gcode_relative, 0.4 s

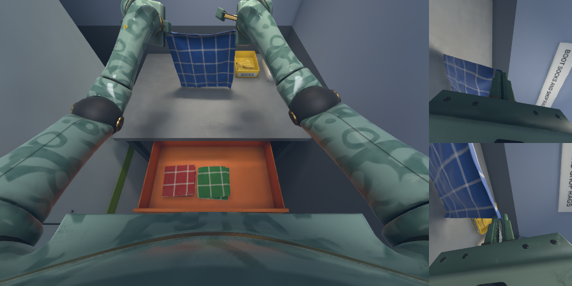R 795 -92 1091, 86 7 -50, 50 0 87, 8. L 795 193 1092, 87 0 -49, 49 -17 86, 2. Base. Head 0 60. Camera 133 0 1357, 50 0 -87, 0 -100 0

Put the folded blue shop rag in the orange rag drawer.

T1 G91 G1 X-47.3 Y-0.1 Z-21.3 A0.0 B3.5 C0.0 S6.5
T2 G91 G1 X-47.3 Y-0.5 Z-20.8 A0.1 B3.6 C0.0 S4.8
